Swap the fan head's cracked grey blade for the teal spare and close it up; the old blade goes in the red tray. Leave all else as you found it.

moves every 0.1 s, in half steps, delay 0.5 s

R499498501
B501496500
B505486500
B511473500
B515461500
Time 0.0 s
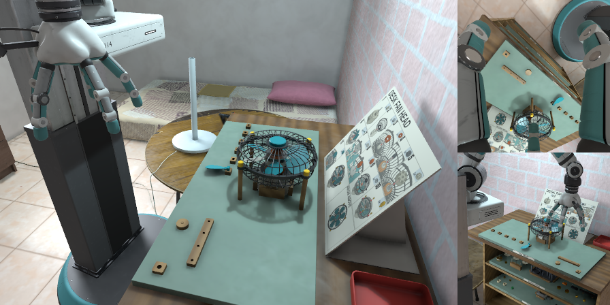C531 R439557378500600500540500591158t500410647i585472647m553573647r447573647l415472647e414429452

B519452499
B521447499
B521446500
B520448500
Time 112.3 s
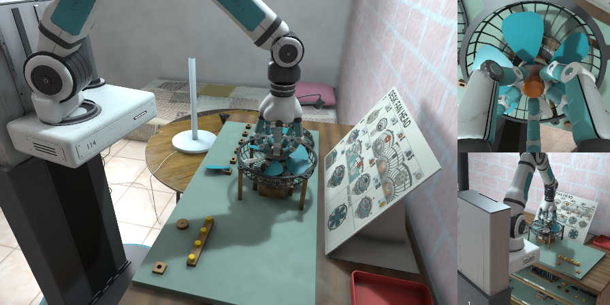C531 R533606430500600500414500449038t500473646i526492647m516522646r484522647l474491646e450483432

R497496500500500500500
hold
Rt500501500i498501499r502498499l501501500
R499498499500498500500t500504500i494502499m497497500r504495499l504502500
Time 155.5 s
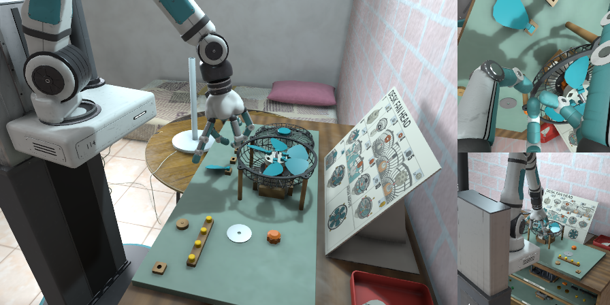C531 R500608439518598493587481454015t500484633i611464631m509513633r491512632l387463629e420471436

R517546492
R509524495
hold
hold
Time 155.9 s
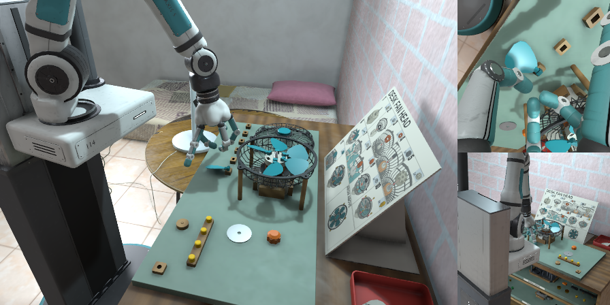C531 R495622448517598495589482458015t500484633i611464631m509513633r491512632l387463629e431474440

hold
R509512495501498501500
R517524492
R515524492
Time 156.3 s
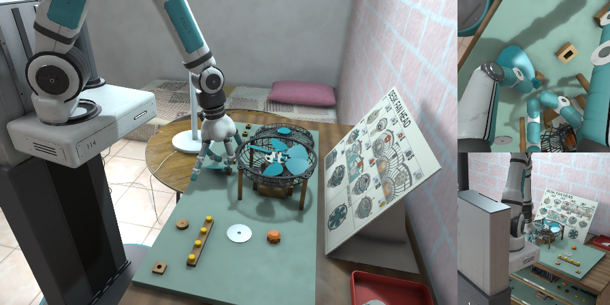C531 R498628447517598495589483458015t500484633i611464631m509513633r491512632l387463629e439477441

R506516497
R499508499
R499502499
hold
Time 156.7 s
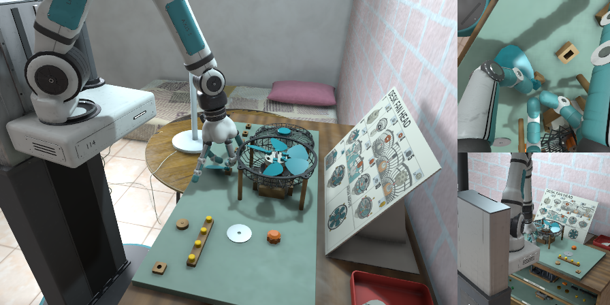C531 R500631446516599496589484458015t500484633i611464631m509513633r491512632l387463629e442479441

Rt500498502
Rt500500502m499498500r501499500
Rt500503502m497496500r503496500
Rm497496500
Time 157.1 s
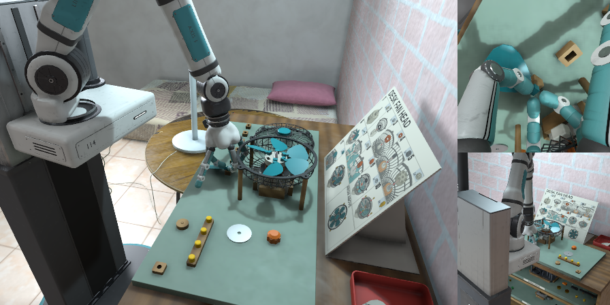C531 R500633446516599496589484458015t500485631i611464631m509513633r491512632l387463629e445481441

Rt500503501m497496500r503496500
Rt500504501m497495500r502498500
Rm499499499r501501500
Rt500500499i501500499m498498497r502499498l501500501
Rt500502498i499500501m497495495r503496496l504501503
Rt500502498i496501503m496495495r504495496l506502505
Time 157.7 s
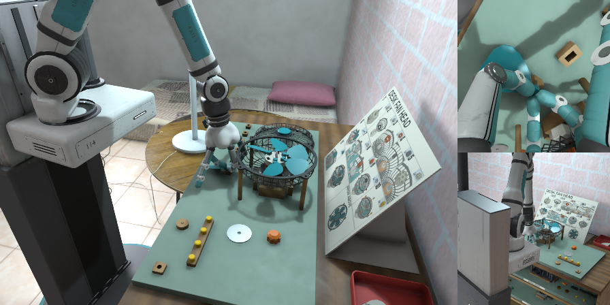C531 R501633446516599496589483458006t500489631i611464631m507509634r493509633l387463629e445481441

Rt500503498i495502504m496495495l506502505
Rt500504498i494502505l506502505
Rt500504497i494502505m495494494l506502505
Ri494502505l506502504
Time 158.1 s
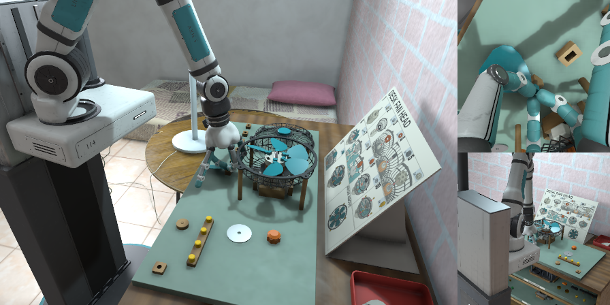C531 R501633446516599496589483458006t500490631i611464631m507509634r493509633l388464630e445481441

Ri502499498l498500498
Ri502499498m496495495r503497497l498500498
Rt500504498
Rl497499497
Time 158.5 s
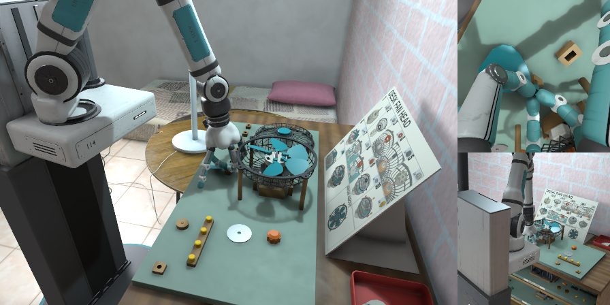C531 R501633446516599496589483458006t500489631i605466636m507509633r493509633l396466636e445481441

Ri502499498l497499497
Ri502499498l496498497
Rm497496496l495498496
hold
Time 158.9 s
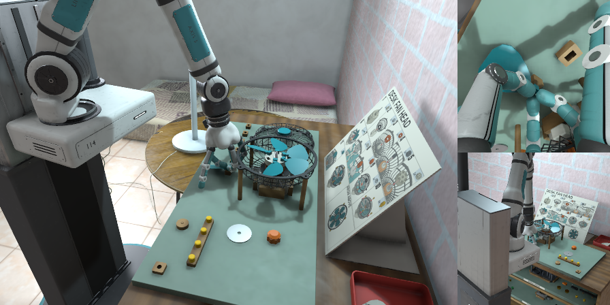C531 R501633446516599496589483458006t500489631i601467639m507509633r493509632l396467636e445481441

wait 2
R499498499
R499496499
R499494499
R499492499
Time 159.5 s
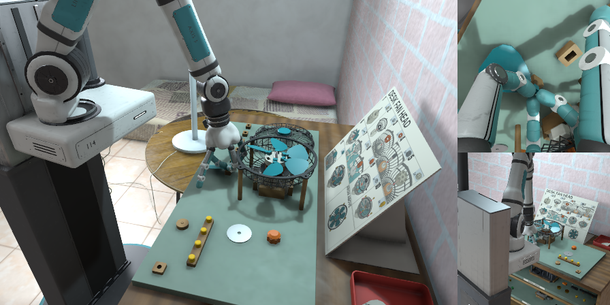C531 R501633446516599496589483458006t500490631i598468641m507509633r493509632l390464631e445481441

R499488499
R497486500
R497484500
R494484500
R486482502i503500498l499500499
R477480504
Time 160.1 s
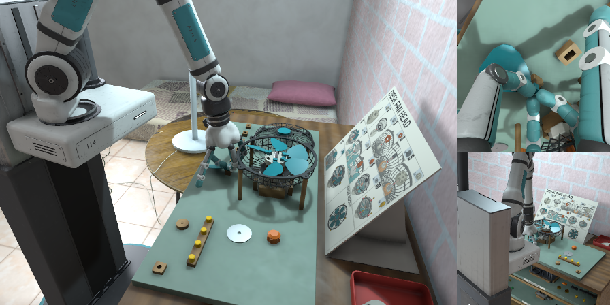C531 R501632446516599496589484459006t500490632i598468641m507509633r493509632l389464631e444480441

R483486502
Ri502499498
R497500500
hold
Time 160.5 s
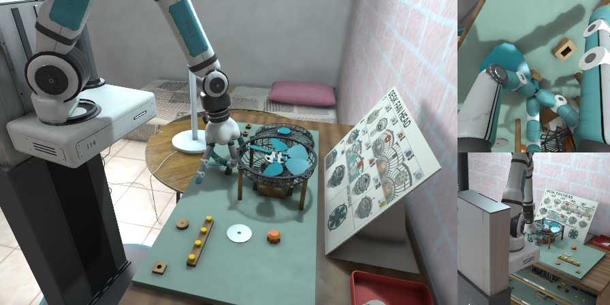C531 R500629446516599496589483458006t500490632i598468641m507509633r493509632l389464630e440478440

Ri502499498
Ri502499498
hold
Ri503499499
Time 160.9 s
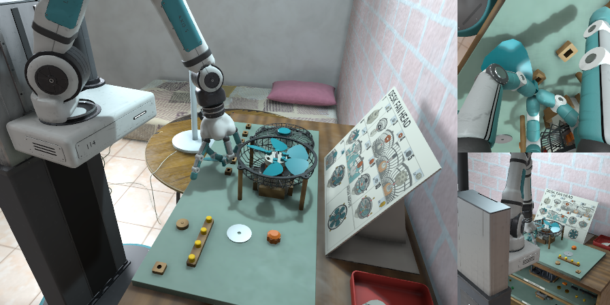C531 R497627447517599496589483458006t500490632i597469642m507509633r493509632l389464630e437477440

Ri503499499
hold
Ri502500498
Ri502500498
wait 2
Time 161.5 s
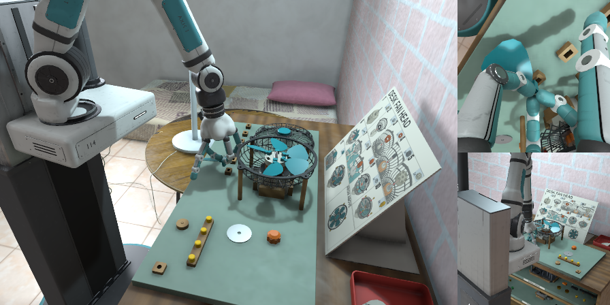C531 R497627447516599496589483458006t500490632i595469643m507509633r493509632l389464630e437477440

R486478502
R473454506
R470430506
R477418502500498500500
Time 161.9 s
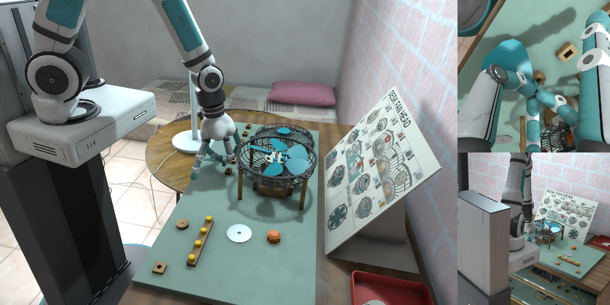C531 R497627447516599496589483458006t500490632i594470644m507509633r493509632l389464630e437477440

R508416490500488503500
R541424477500476506500
R568448462500462508500
R586472452498452510500
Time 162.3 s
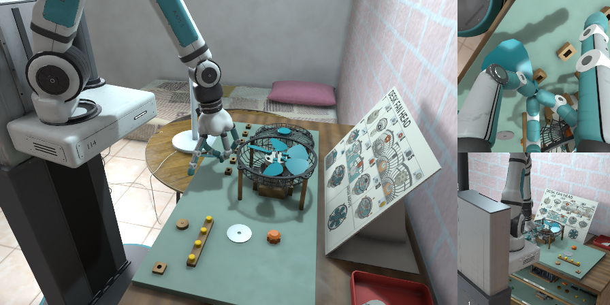C531 R494621448517599496589483459006t500490632i594470644m507509633r493509632l389464630e426472439

R593482448498448510500
R592484449500448508500
R586492452501450507500
R577504457503454506500
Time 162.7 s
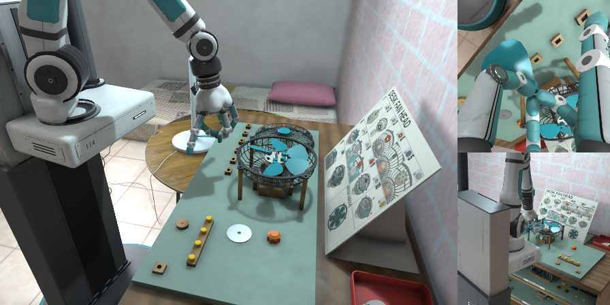C531 R500602443514599499596486475006t500490632i594470644m507509633r493509632l389464630e419470436

R550522471501470504500
R519532488500488500500
R500522497
hold
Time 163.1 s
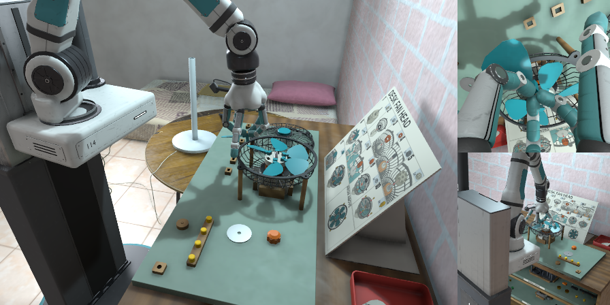C531 R518600434507600502599493509006t500490632i594470644m507509633r493509632l389464630e436476433

hold
hold
R497504500500498500500
R497512500
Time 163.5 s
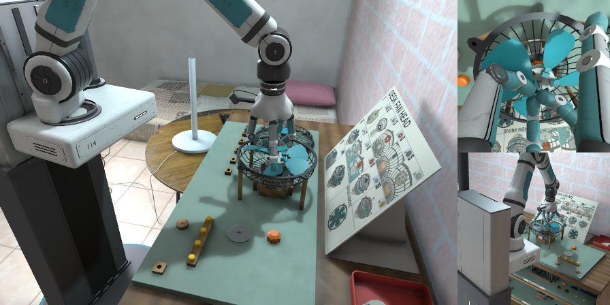C531 R528605429504600504596495528006t500490632i594470644m507509633r493509632l389464630e445480431

R497514500
R496512498
R496508498
R499506499
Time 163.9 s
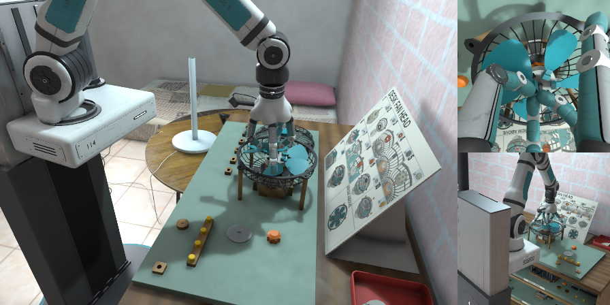C531 R528605429504600504596495528006t500490632i594470644m507509633r493509632l389464630e445480431

R499504499
R497504500
R497506500
R497508500
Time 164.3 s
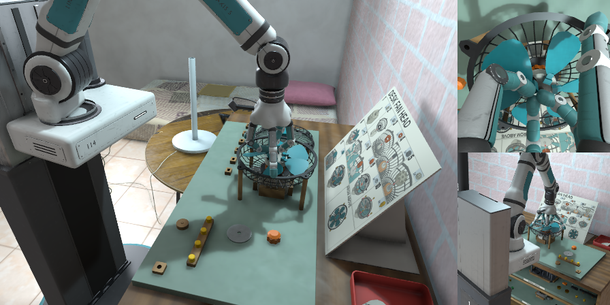C531 R528609429504600504596495528006t500490632i594470644m507509633r493509632l389464630e446481431

R497508497i502499499
R497508497i502498499
Ri502498498
R497502500i502498498
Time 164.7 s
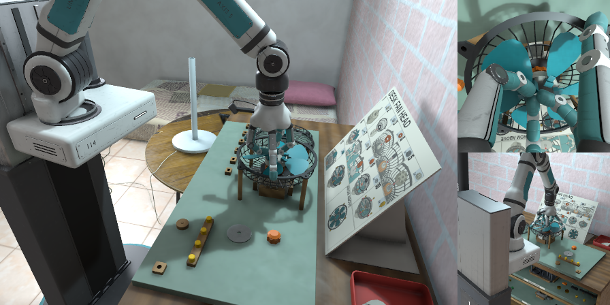C531 R528610429504600504596495528006t500490632i594470644m507509633r493509632l389464630e447482431

hold
hold
Rt500503498i502500499m498497497r502498498
Rt500501499i501500500m499499499r501499499
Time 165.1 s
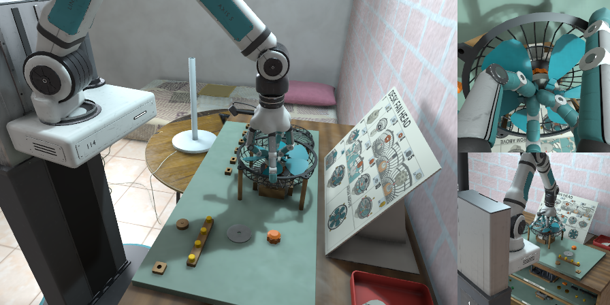C531 R528612429503600505596495528006t500490632i598468641m507509633r493508632l389464630e448482431

Rt500499500m500501500r500501500
Ri498500501
Rt500498500i499500501m501501500r499501500
Ri498501502m501502500r499501500
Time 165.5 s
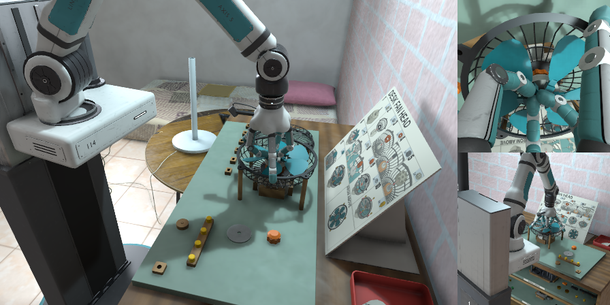C531 R528612429504600505596495528006t500490632i599467641m507509633r493508632l389464630e448482431

Rt500497500i500500501m502503500r498503500
Rt500496500i499500501m503504500r498503500
hold
Ri502499499
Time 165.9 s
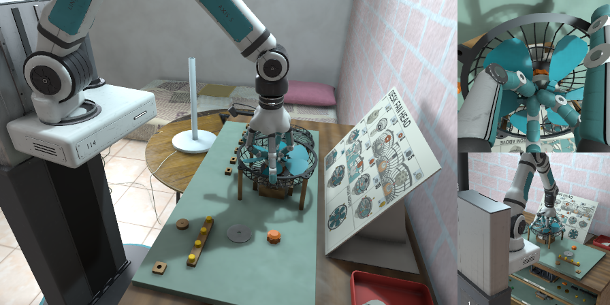C531 R528612429504600504596495528009t500488632i599467640m508510633r492509632l389464630e448482431

hold
hold
R499482499i506498495r500501500l499500500
R499468499
R496466498i509498493
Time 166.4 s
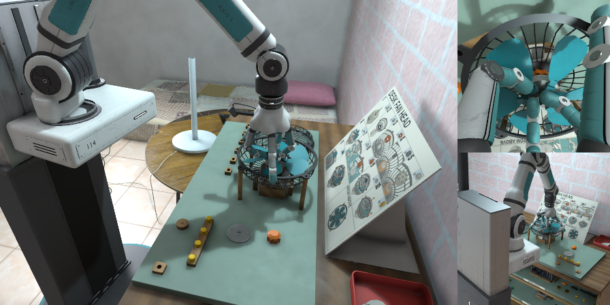C531 R528612429504600504596495528017t500484632i600467640m510514633r490512632l389464630e448482431

R496470498t500499501i507498495
R499482499i505499496
Ri504499496
Ri506498495l500499500
R497498500i506498495
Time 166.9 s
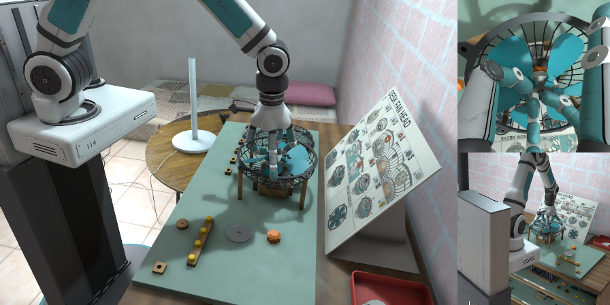C531 R528608429504600504596495528017t500484632i601466639m510514633r490513632l387464629e445481431

R496494498
R495480494500496500500
R492468485500490500500
R483470467497476500500
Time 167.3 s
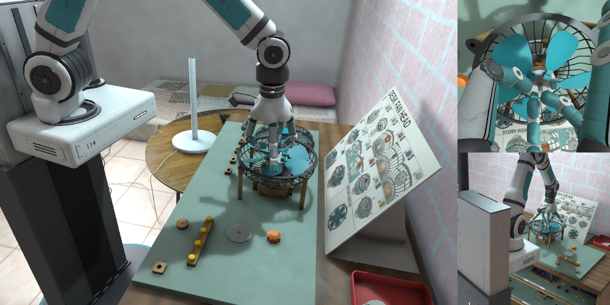C531 R528605429504600504596495528018t500483633i607465634m510514633r490513632l387464629e444480431

R476478452496464501500
R478486455497466503500
R483490467497474503500
R491494481497486500500
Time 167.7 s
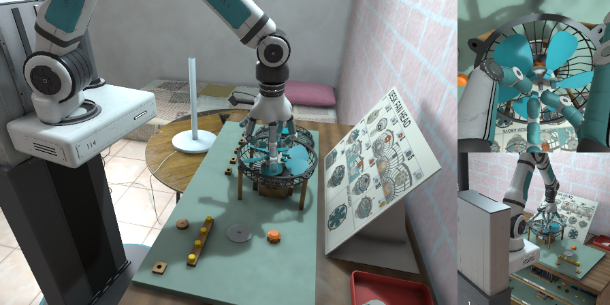C531 R527602428504600504595495531018t500483633i612463630m510514633r490513632l387463629e442479431

hold
hold
R497498500
Rr500501501
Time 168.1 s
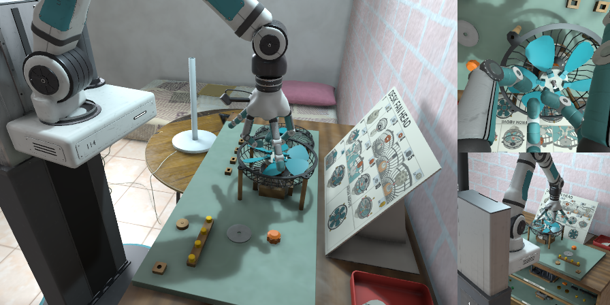C531 R523598419502600503586497552018t500483633i612463630m510514633r490513632l387463629e439477428

Rt500491506i497501502m505507506r495508507l504502503
Rt500470516i489504509m518525516r482526517l512504510
Rt500447516i480507513m530541516r470541516l520507514
Rt500440507i480507512m536550507r464549507l522507513
Rt500456498i485505507m527537498r473537498
Rl509503504
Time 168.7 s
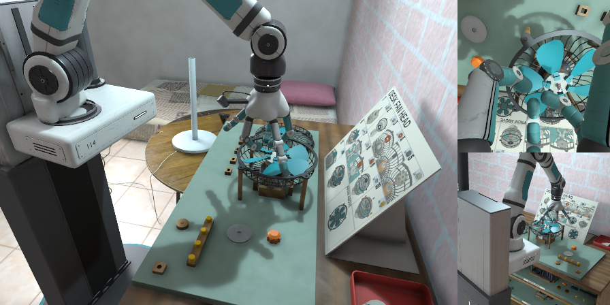C531 R523598418502600502583497555019t500483633i612464630m511514633r490514633l388463629e438477428

hold
Rm502503499
hold
hold
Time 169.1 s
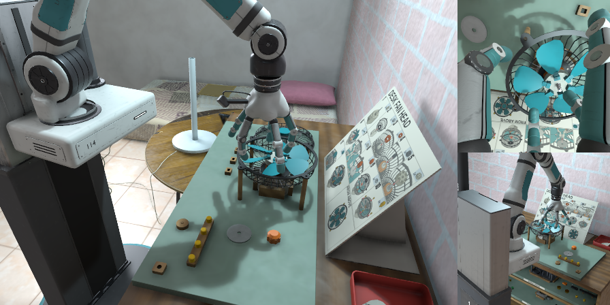C531 R523598418502600502583497555133t500424650i590471645m544560651r457559651l409470644e438477428

R490492482500498500500t500504500i498500500m498498500r501499500l502501500
R482490462500494500500t500508500i495501500m496495500r503496500l505502500
R471502438499490501500t500511500i492502500m495493500r505493500l508503500
R462516419499486501500t500510500i491503500m494492500r506492500l509503500
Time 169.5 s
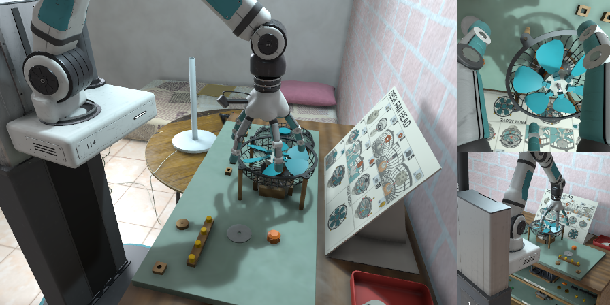C531 R523598418502600502583497555158t500410647i585472647m553572646r448572647l414472646e438477428

R458524411499484501500t500508500i490503500m494492500r506492500l510503500
R459530413499484501500t500506500i490503500m494492500r506492500l510503500
R462546422499486501500t500504500i490503500m494492500r506491500l510503500
R467564433499490501500t500505500i490504500m493491500r506491500l511503500
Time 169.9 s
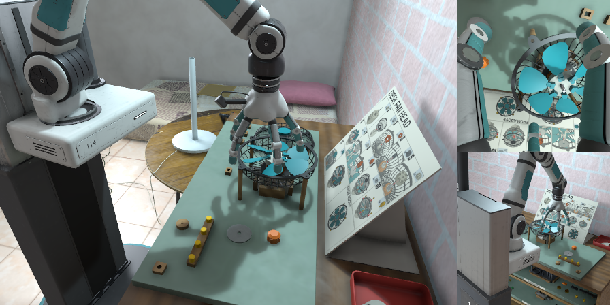C531 R520597412502600502582498558154t500416647i582473647m550569647r450569647l418473647e437476426

R477578454497492500500t500506500i490504500m493491500r506491500l511504500
R486582472t500507500i490504500m493491500r507491500l511504500
R492568488t500508500i489503500m493491500r507491500l511504500
R496546498t500508500i489503500m493491500r507491500l511503500
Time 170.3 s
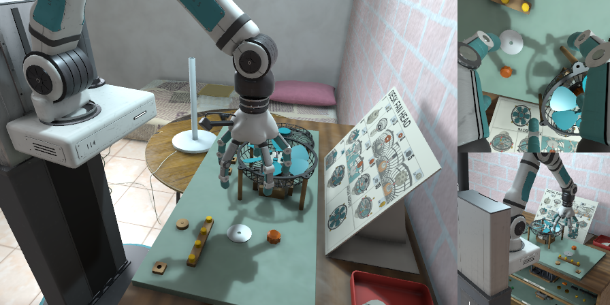C531 R512604393500600501574499567130t500427647i569477647m543559647r457559647l430477647e438478419

R497522500t500508500i489503500m493490500r507491500l511503500
Rt500508500i489504500m493490500r507491500l511503500
Rt500509500i489504500m494491500r507491500l511504500
Rt500510500i495502500m497496500r503495500l505502500
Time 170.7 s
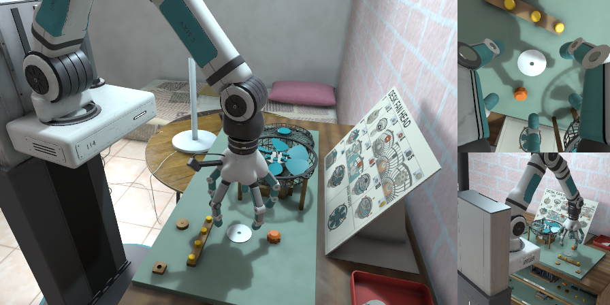C531 R508621384500600501571500571108t500434647i557482647m535548647r465548647l443482647e446484413

Rt500511500i495502500m498497500r503496500l504502500
Rt500511500
Rt500508498i485505496m491488496r509488496l514505496
Rt500501500i499500500m499499500r500499500l501500500
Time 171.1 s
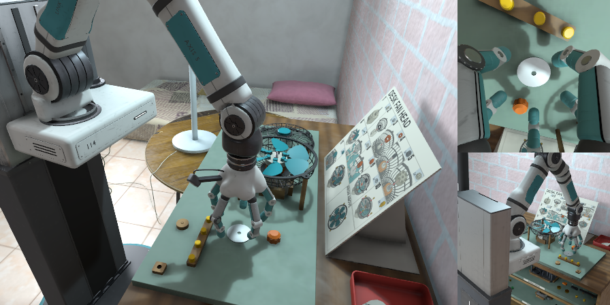C531 R508625384500600500571500570083t500444647i545485647m527537647r473538647l456485647e447485412

Rt500501500i500500499m500499500r500500499l501500500
Ri506498501m504505501r496505501l494498501
hold
hold
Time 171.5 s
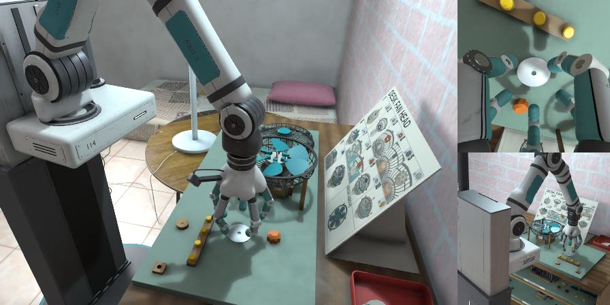C531 R508625384500600500571500570066t500458647i538488647m524533647r476533647l461488647e447485412

hold
hold
hold
R497520500
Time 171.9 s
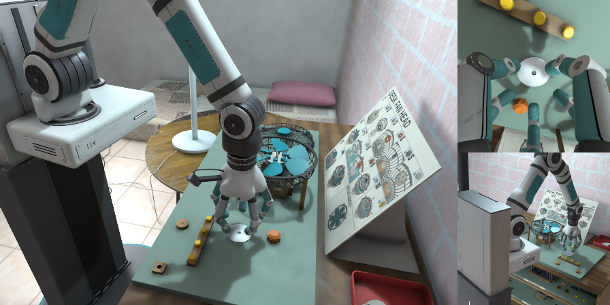C531 R508625384500600500571500570062t500459646i537488646m523531646r477531646l464488646e447485412

R496540501
R497540500
R497528500
R496514498
hold
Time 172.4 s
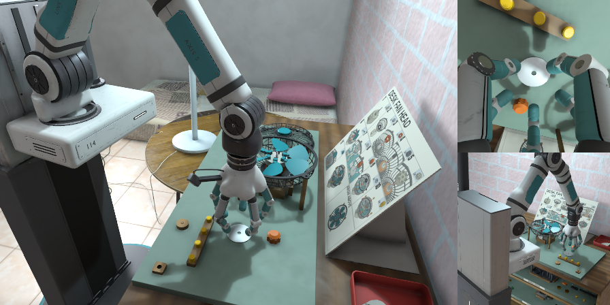C531 R508627384500600500571500570064t500460646i538488646m524533646r477532646l462488646e449486411

hold
hold
Rt500503500i497501500m498498500r502498500l502501500
R497498500500498500500t500505500i496501500m498497500r502497500l504501500
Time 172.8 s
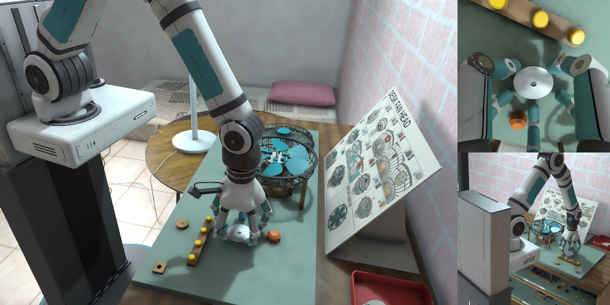C531 R507634384500600500571500570064t500460646i538488646m524533646r477532646l462488646e452489409

Ri496501500m498497500r502497500
R497498500500500500500t500505500i496501500m498497500r502497500l504501500
Rt500504500i496501500m498497500r502497500l504501500
Rt500504500i496501500m498497500r502497500
Rt500504500i496501500m498497500r502497500l504501500
Rt500504500i496501500m498497500r502497500l504501500
